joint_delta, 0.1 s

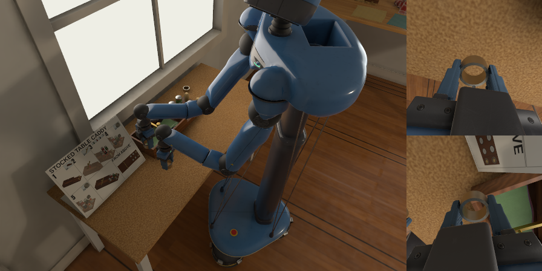R joints -19 29 76 0 -104 -27, 576 -50 900, 0 0 -100, 71 -70 0, 45. L joints -21 10 100 0 -110 -3, 462 65 882, 0 0 -100, -42 -91 0, 45. Torso joints 717. Base. Camera 285 940 2050, 0 -67 -74, -100 -1 1

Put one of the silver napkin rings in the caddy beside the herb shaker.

R498505490499503501490 L504501496502502497490 B488487491
